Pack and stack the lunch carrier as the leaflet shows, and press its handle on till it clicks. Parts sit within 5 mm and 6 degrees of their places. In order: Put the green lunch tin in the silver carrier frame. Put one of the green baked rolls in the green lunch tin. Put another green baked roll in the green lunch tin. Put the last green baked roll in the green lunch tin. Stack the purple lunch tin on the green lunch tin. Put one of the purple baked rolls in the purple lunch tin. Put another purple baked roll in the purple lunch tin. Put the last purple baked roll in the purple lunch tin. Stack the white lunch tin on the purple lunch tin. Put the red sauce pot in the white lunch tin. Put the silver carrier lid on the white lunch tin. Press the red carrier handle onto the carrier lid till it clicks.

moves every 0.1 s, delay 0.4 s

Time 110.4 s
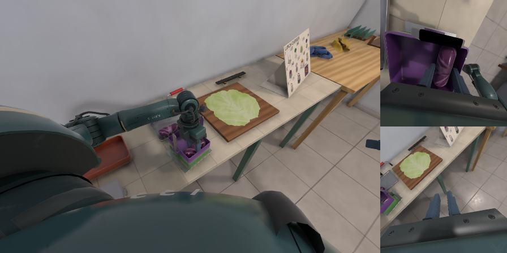C549 R613579305506571571600500492018e626558195 L504630337512599487565483426041e427583319 E527549

L449501525501500501500
L450502527502501501500
L453504531502501500500
L457506536503502500500
L463510542504502500500
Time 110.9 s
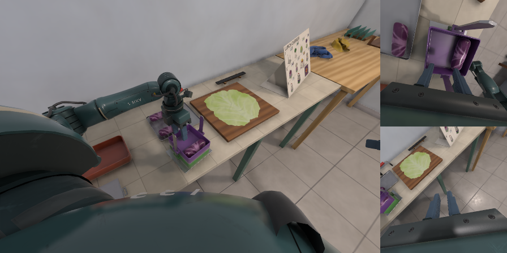C549 R613579305506571571600500492018e626558195 L487622345511599488565483426047e416576318 E527549

L470513546505502500500
L478516550506503501500
L485518552507504501500
L490519554508504501500
L492519553508503500500
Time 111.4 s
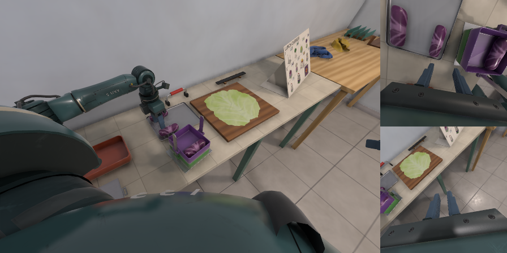C549 R613579305506571571600500492018e627558195 L464626366511599493562488423047e406569316 E527549

L494515543507503500500
L496511532505502501500
L499506517503501501500
L500502506
hold
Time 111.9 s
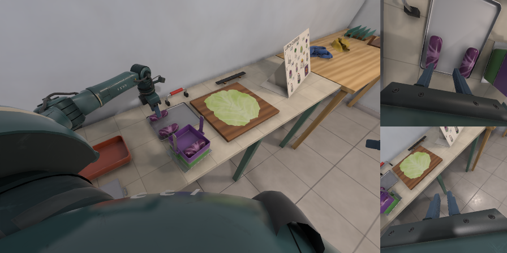C549 R613579305506571570600499492018e626558195 L458635390511599503558496418047e416571321 E527549

hold
L500509501
L500518501
L501523501500501500500
L501522501
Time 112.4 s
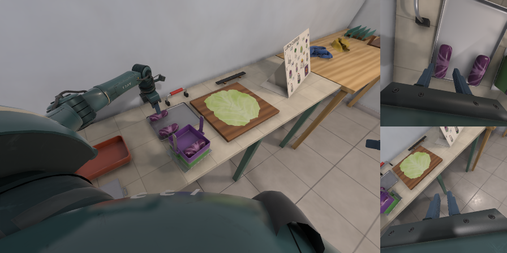C549 R613579305506571571600499492018e626558195 L457637396510599506556500417047e422571324 E527549

L501520501
L501517501
L501510501
L500503500
hold
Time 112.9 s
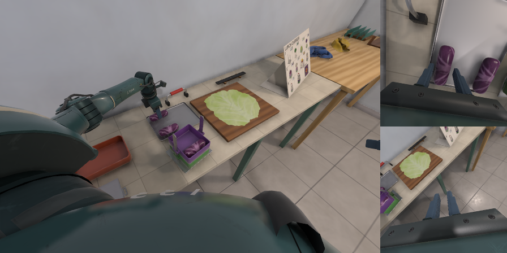C549 R613579305506571571600500492018e626558195 L457647397510599506556500417047e427574325 E527549

L499500500500500500497
L500500500500500500496
hold
L500499500500500500497
L500500500
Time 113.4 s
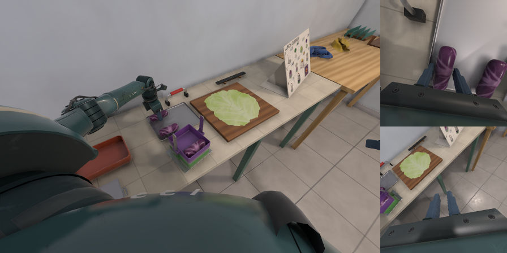C549 R613579305506571571600499492018e626558195 L457650397510599507556500417047e429575325 E527549

L500500500500500500497
hold
hold
hold
hold
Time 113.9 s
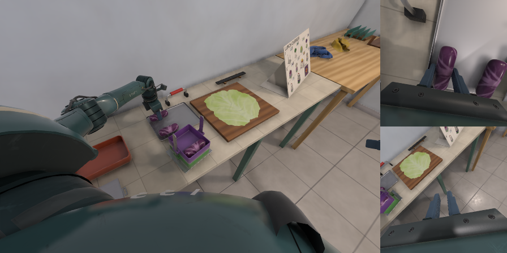C549 R613579305506571571600499492018e626558195 L457650397510599506556500417039e428575325 E527549

L500500500500500500497
L500500500500500500496
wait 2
L500487500
L501474499
L504463495e482493497
